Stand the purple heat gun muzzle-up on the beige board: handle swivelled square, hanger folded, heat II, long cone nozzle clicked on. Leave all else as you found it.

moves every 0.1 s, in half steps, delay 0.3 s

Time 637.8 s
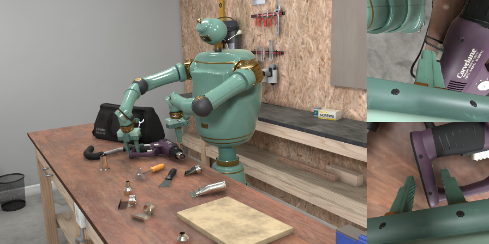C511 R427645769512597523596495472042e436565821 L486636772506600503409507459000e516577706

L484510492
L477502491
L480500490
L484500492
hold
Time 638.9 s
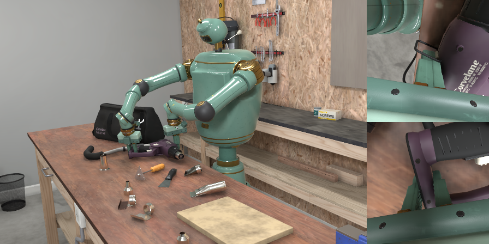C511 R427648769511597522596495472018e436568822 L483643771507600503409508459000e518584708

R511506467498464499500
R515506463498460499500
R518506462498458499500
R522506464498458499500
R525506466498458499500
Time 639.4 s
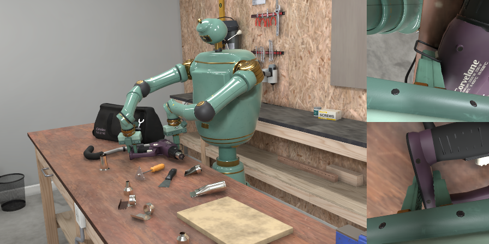C511 R427648764507597523599495491018e438569817 L483643771507600503409508459000e518584708

R527506467498458499500
R528506468497458501500
R527504474497464501500
R524504479498470499500
R517504487500480500500 L497498498498496503500
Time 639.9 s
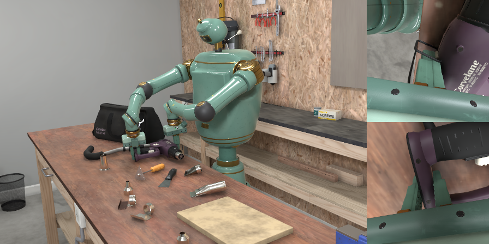C511 R432648754500597522596494526018e442570810 L483643771507600504409508459000e518584708

L505498499497494505500
L514498488496494502500
L519498472
L517500459
L514500450499500502500
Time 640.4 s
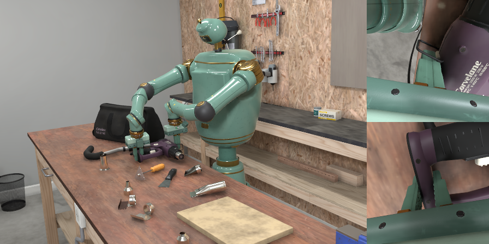C511 R435648751497598522591493541018e445571806 L484643771505600503410506457000e518584708

L505502452
R502504501 L497502459
L492502470
L492502479
L501502491
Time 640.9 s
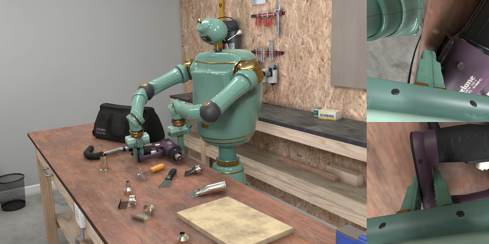C511 R435648751499598522592493539019e445571806 L488642762505600503410506456000e524583700

L513500498
L522500506
L527498516e502508504
L512498538
R499504502499496502500 L487498557
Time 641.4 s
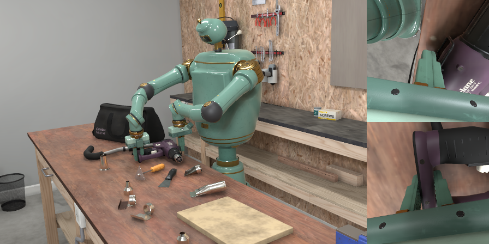C511 R435648750498598521591493540020e445571807 L490642760505600502410505456000e525582698

L465500577
L457500588
L454498589
L451498582e460504586
L452500565e473506572
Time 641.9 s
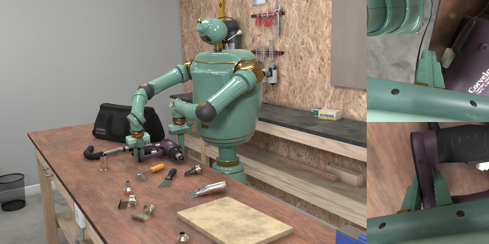C511 R436648750498598521591493541019e445571807 L488643774505600502410505456000e519584706

L454500542
R497504501 L467500520
hold
hold
hold
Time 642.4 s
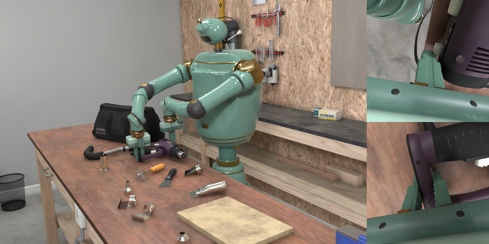C511 R436648751497598522590493542018e445571807 L476643790506600502410506456000e510584726

L498500499
hold
hold
hold
hold
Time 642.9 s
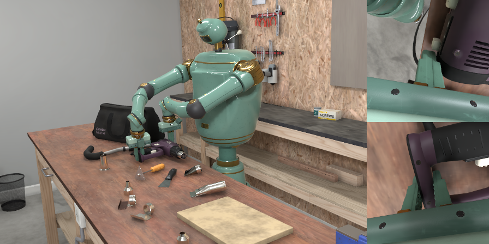C511 R436648751497598522590493542018e444571807 L475643791505600502410505456000e509584727

L500500493
L502500485501498498500
L508500479
L510500476
L507502476
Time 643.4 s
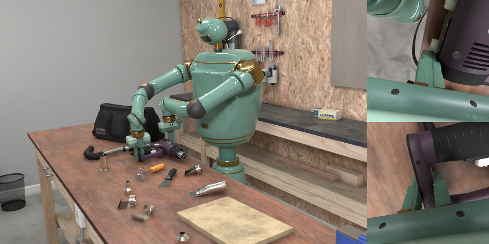C511 R436648751497598522590493542018e444571807 L475643790505600502410505456000e510584727

L504502481
L501502487
L501498491
L510482494
L520462493
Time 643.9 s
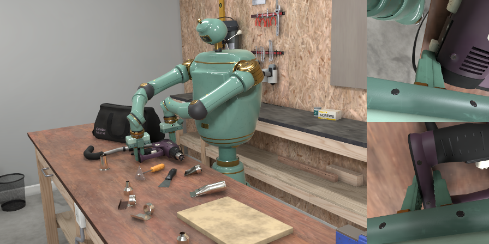C511 R436648750498598521592493540018e445571807 L478643786506600503411506456000e511584722

L521438473500500500500
L516430446502500501540
L510444413510500503540e542478406
L507468390519498507540e578510388
L507490379524498510540e610532386
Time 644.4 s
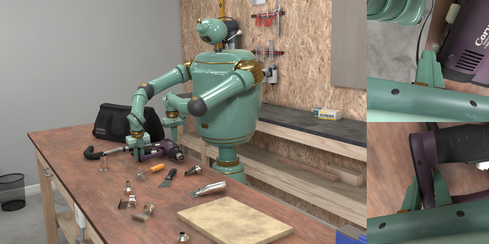C511 R436648751498598521591493541019e444571807 L481633782505600503411506456001e511579717

L505508379525498513500
L503532394525498513500
L501552417522498511500
L497566459512498507500
L493570496505500503500
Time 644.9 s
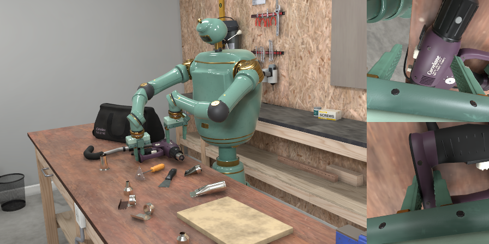C511 R436648750498598521591493541018e444571807 L483629754496597522411506456080e531581691

L494562515
L495546516499500502460
L499526509499498502460
L500508504500498500460
L500502500500500500460
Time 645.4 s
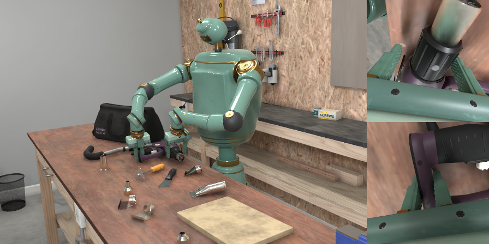C511 R436648750498598521591493541018e445571807 L482645747492595531410507456080e546592689

L500502500500500500490
L500502500500500500490
L500502500500498500490
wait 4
R500500500500500500500
hold
hold
hold
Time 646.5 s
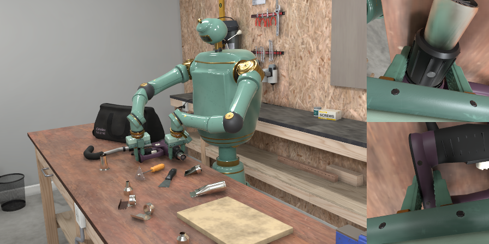C511 R436648751498598522591493541018e445571806 L482647748492595531410506456054e546594691

R500500500500500500500
hold
hold
hold
R500500500500498500524
hold
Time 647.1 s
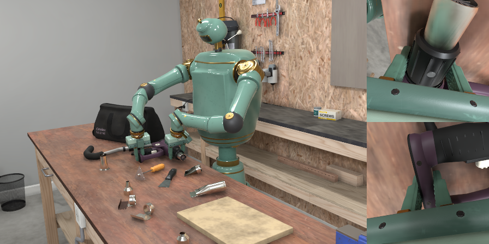C511 R436648751498598522592493539018e445571806 L482647748491595531410506456054e547594691

hold
L500502500498498499500
R500494500499496502500
R498474496499492502500
R498450492
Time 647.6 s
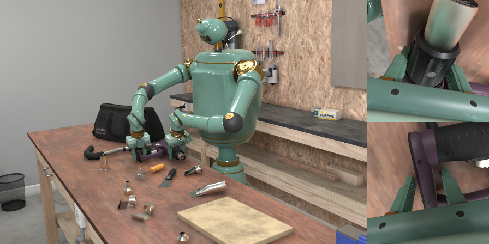C511 R436648750498597522592493539042e445571806 L482647748492595531410506456054e547594691

R503426488498498499500
R510416494497500498500
R530436527490502497500
R549466562485504494500
R557484583485504491500
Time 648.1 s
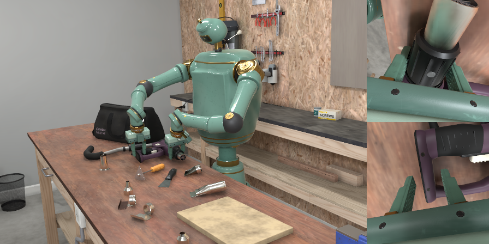C511 R436639749497598521590494543042e443566807 L482647748492595531410506457054e546594691

R561488585485504491460
R566492581486504492460
R567494579491502492463
R570496577494502494500
R573496576496502495500
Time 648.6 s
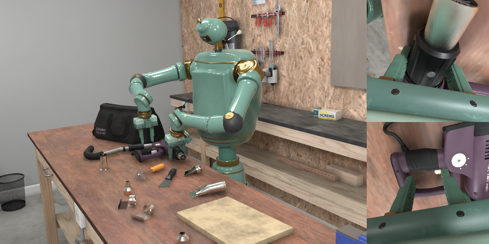C511 R448629763501600508591495542036e433560828 L482647748492595531410506457054e546594691

R579498575
R577504570
R569520560
R554536546
R533552527
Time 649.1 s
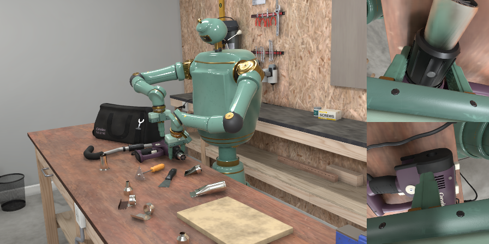C511 R466627783505600501591495540000e431560845 L482647748492595531410506457054e546594691

R514560511
R505556503
R502546501
R501526498
hold
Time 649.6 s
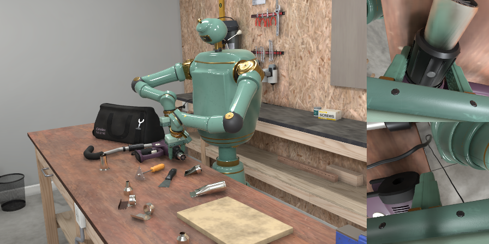C511 R478638793505600502591494540000e433568848 L482647748492595531410506457054e546594691

hold
hold
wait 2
R500498496
R502498492
R503498488
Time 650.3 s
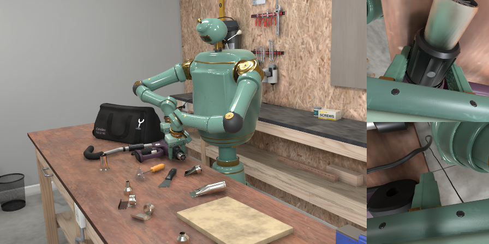C511 R478644793505600502591494540000e434572848 L482647748492595531410506457054e546594691

R503500488
R503500488
R504500489
R503500490
R503500490
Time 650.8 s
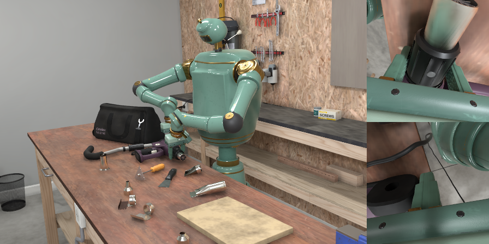C511 R479644790505600502591494540000e434572845 L482647748492595531410506457054e546594691

R504498489
R504498489
R504498489
R505500487
R504500489
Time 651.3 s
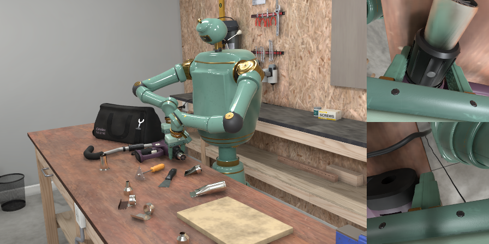C511 R480644787505600502591494540000e434572842 L482647748492595531410506457054e546594691

R506500490
R506500490
R506500490
hold
hold
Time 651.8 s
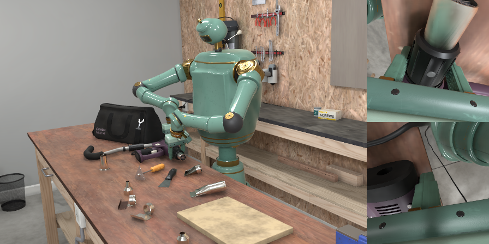C511 R481644784505600502591495540000e434573839 L482647748492595531410506457054e546594691

hold
R502476508
R502452513
R496426507
R485416494503500499500
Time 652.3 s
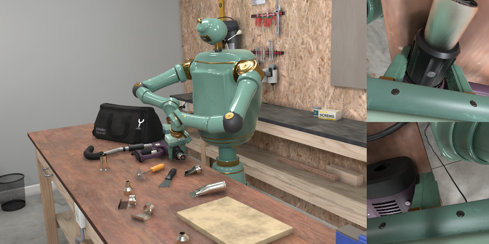C511 R481643783505600502591494540000e435573837 L482647748492595531410506457054e546594691

R459438466506500501500
R436472443510500503540
R423496433510502503540e505490461
R420504431510502503539e509500458
R419506433510502503500e511504455
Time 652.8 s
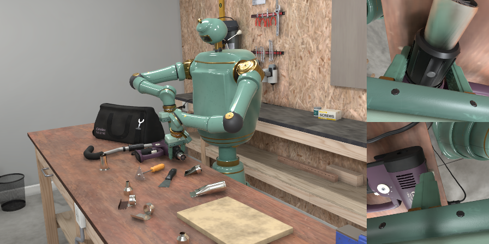C511 R476627780504600504591494540000e431560836 L482647748492595531410506457054e546594691

R420506431509502505500
R420508431509502505500
R418508430509502505500
R420508431509502505500
R424512436508502507500
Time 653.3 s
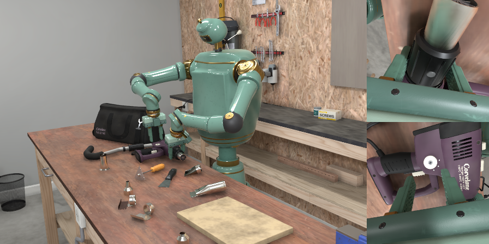C511 R455628762502599514592493538042e434559824 L482647748492595531410506457054e546594691

R442532456506500506500
R464554483
R482566503501500503500
R493566512
R498560511
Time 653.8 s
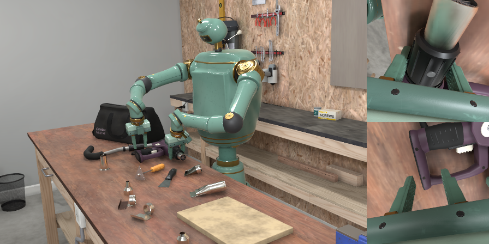C511 R437633748500598522593492536042e442562807 L482647748492595531410507457054e546594691

R498548511
R500528507
R500510504499500502500
R500500500
R500500500500500500460
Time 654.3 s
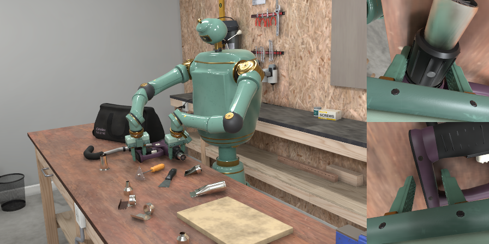C511 R436648750499598522593493536042e445571806 L482647748492595531410507457054e546594691

R500498500500500500460
R500498500500500500473
hold
hold
hold
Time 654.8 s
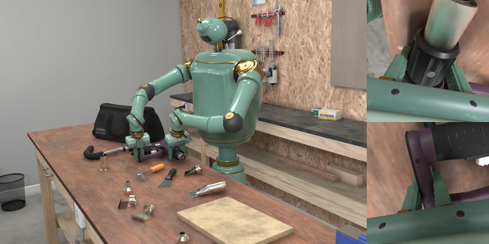C511 R436648750499598522593493536018e445572806 L482647748492595531410506456054e546594691

L500500500500500500500
hold
hold
hold
L500500500500500500520
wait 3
L501490498
L503466490500498500500
L506440482498496499500
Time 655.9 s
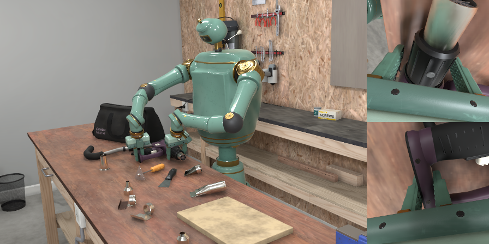C511 R436649750499598522593493536018e445572806 L482647748492595531410506456074e546594691

L506414478499492497500
L506414490497480493500
L500446519494458490500
L497482547493442484460
L496496558492434481460
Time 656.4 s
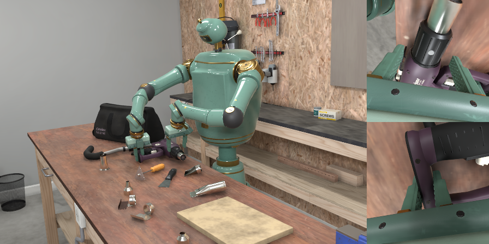C511 R436649750499598522593493536018e445572806 L483633744491595530413507452074e546588686

L496496558491432480473
L497496556490434482500
L497496556491434483500
L497496556491432483500e435474550
L497496559491432483500e437472555
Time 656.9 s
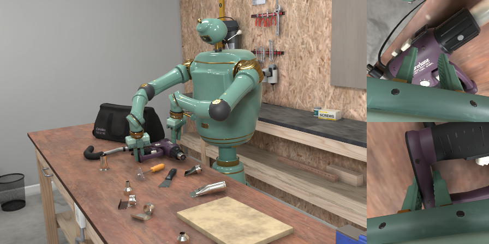C511 R436649750499598522593493535018e445572806 L482628757492598517452511413032e533579689

L497496559491432483500e439468559
L499500556491436483500e446470559
L500506551493442484500e457478556
L500518542494454487500e472494546
L502534524497472493500
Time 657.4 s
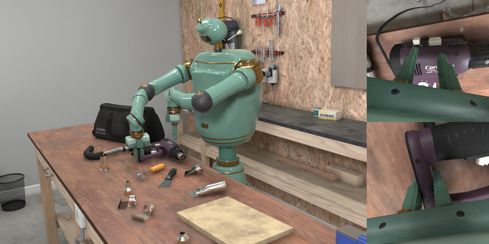C511 R436649750499598522593493535018e445572806 L481627772500600505512505401032e516572703

L504540509
L503524502
hold
L500500500
hold
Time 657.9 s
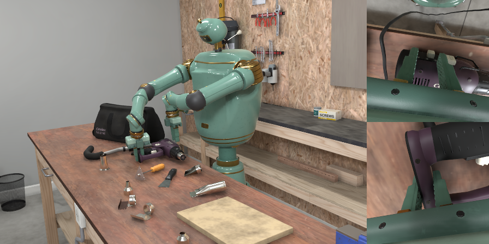C511 R436649750499598522593493535018e445572806 L482635779507600502540499408032e509571713

L501502498
L503510499500498500500
L504520500500496500500
L502526501
L502528501
L502524501
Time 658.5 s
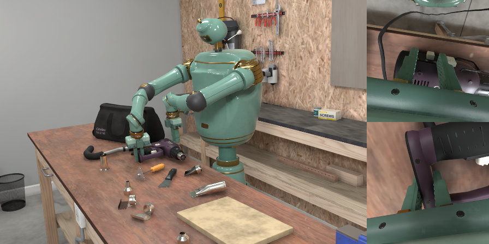C511 R436649750499598522593493535018e445572806 L482636779506600502540500408032e510573713

L502516501
L502510501
hold
hold
L500498500500500500491
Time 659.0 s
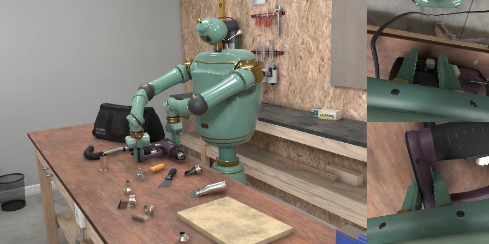C511 R436649750499598522593493535018e445572806 L482642779506600502541499409032e511577714

hold
hold
L500500500
L500500500500500500495
hold
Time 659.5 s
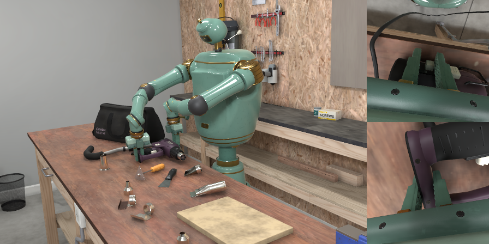C511 R436649750499598522593493535018e445572806 L482642779506600502541500409023e511577714

L500500500500500500496
hold
hold
hold
L500498500500500500511
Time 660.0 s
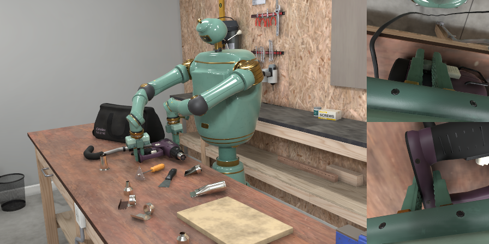C511 R436649750499598522593493535018e445572806 L482643779506600502541500409014e511577714

hold
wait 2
L500492500
L498468499
L498442496502502501500
L496422491501506503500e491452483
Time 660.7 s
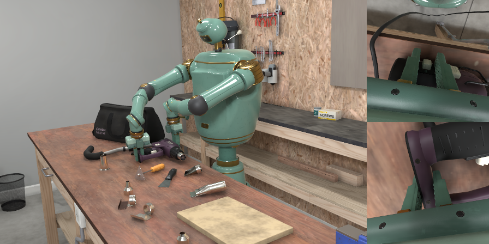C511 R436649750499598522593493535018e445572806 L482642779506600502541500409025e511577714

L497426482502518504500e499460474
L498458464505538508500e520490458
L500490449506554513500e539520446
L503502444508562514500
L505504445510564515540
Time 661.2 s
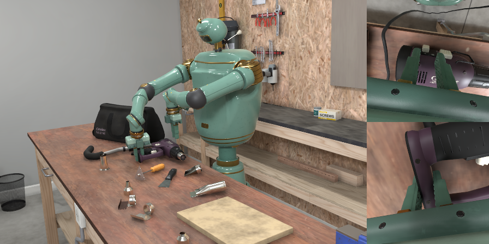C511 R436648750499598521593493535018e445572806 L481628777504600503536502407025e510568710

L502504445509562517540
L502504445507562516540
L504502446507562516522e564530459
L505504445507562516500e566530463
L505504445507562516500e564526466
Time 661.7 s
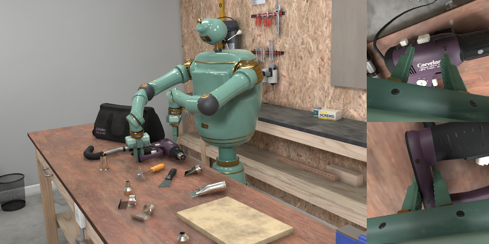C511 R436649750499598521593493535018e445572806 L482627763495599511482510402058e523575695

L505504445508562514500
L504502446508562514500
L505512452507558516500
L504532470506548513500
L500552488504534509500
